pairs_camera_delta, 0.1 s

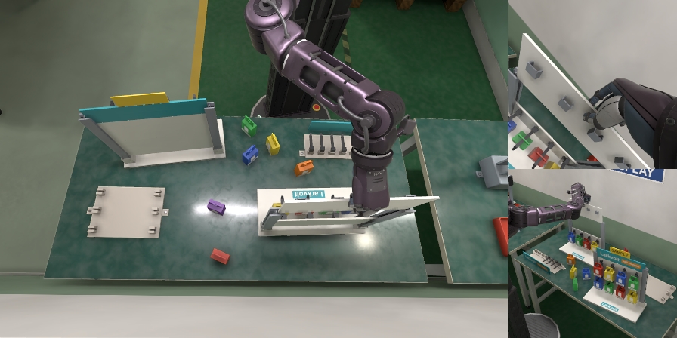R 219 67 532, -3 38 92, 21 91 -37, 0, tips 13 32 104, 20 45 105, 1 42 104, -8 33 50, -17 32 45. Base. Camera 920, 4 -34 -94

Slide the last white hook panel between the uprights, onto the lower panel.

position x=+0 y=+2 z=+5 rotation rx=-0.1 ry=+0.0 rz=+0.0 thumb thumb_x=+2 thumb_y=+20 thumb_z=-8 index index_x=-2 index_y=-10 index_z=-5 middle middle_x=+2 middle_y=-9 middle_z=-5 ring ring_x=+0 ring_y=+0 ring_z=+0 little little_x=+1 little_y=+0 little_z=+0 | base forward=+0 left=+0 turn_left=+0.0
